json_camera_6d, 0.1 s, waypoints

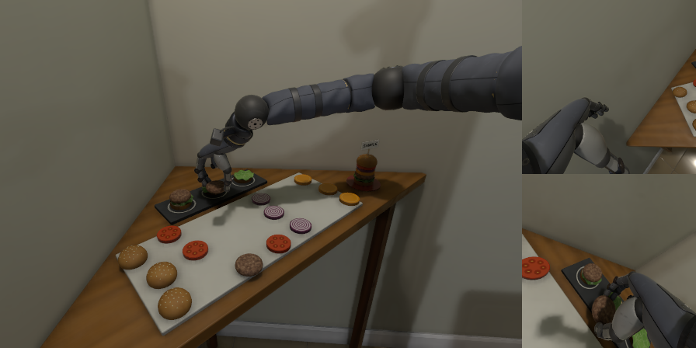R -117 23 762, 1 88 47, -87 -23 44, 48, tips 15 12 125, 24 75 125, 6 75 126, -9 41 62, -21 40 56. L -250 32 197, 1 88 47, 91 18 -36, 96, tips 15 12 123, 21 -106 124, 4 -106 125, -13 -107 122, -28 -104 102. Camera 443, -1 -88 -47
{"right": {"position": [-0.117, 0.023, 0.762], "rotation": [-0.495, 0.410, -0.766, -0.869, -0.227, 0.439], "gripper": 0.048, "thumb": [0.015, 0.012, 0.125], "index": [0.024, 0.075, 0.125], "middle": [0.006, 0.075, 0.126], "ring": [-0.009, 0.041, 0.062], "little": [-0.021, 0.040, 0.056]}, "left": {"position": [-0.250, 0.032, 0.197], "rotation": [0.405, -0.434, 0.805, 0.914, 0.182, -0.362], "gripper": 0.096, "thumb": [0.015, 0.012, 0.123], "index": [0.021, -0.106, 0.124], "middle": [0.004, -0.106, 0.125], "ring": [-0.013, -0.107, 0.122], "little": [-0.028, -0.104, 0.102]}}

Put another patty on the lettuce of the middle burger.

{"right": {"position": [-0.129, 0.008, 0.803], "rotation": [-0.495, 0.419, -0.761, -0.869, -0.230, 0.438], "gripper": 0.034, "thumb": [0.015, 0.017, 0.125], "index": [0.024, 0.073, 0.125], "middle": [0.006, 0.072, 0.125], "ring": [-0.010, 0.040, 0.063], "little": [-0.021, 0.039, 0.057]}, "left": {"position": [-0.250, 0.032, 0.197], "rotation": [0.408, -0.434, 0.803, 0.913, 0.183, -0.365], "gripper": 0.096, "thumb": [0.015, 0.012, 0.123], "index": [0.021, -0.106, 0.124], "middle": [0.004, -0.106, 0.125], "ring": [-0.013, -0.107, 0.122], "little": [-0.028, -0.104, 0.102]}}
